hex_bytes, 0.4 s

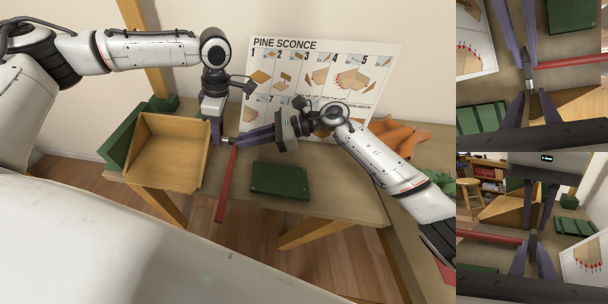R 44 380 345, -85 50 15, 17 0 99, 21. L -34 375 359, -3 100 1, -18 1 -98, 34. Base. Head 20 52. Camera 415, 0 79 62, 100 0 0

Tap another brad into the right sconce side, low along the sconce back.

7E78177E880F7E6802FFF84D804808800800800BC6800800800800800
